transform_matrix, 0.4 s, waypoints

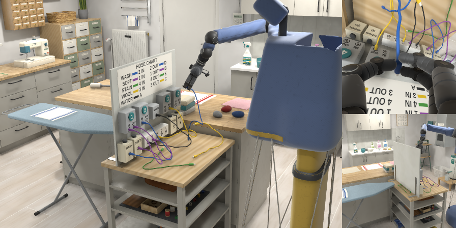R 750 -336 419, 45 14 -88, -31 95 -1, 4, tips 0 -16 158, 15 8 161, -15 13 160. Base. Camera -516 1993 1134, 49 -81 -32, -86 -51 -2
matrix: -0.838 -0.308 0.450 0.750 -0.274 0.951 0.141 -0.336 -0.471 -0.005 -0.882 0.419; gripper: 0.004; thumb: 0.000 -0.016 0.158; index: 0.015 0.008 0.161; middle: -0.015 0.013 0.160
base: 0.000 0.000 0.000

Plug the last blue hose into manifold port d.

matrix: -0.617 -0.714 0.332 0.753 -0.631 0.700 0.334 -0.373 -0.471 -0.004 -0.882 0.397; gripper: 0.000; thumb: 0.000 -0.006 0.153; index: 0.015 -0.001 0.156; middle: -0.015 0.005 0.156
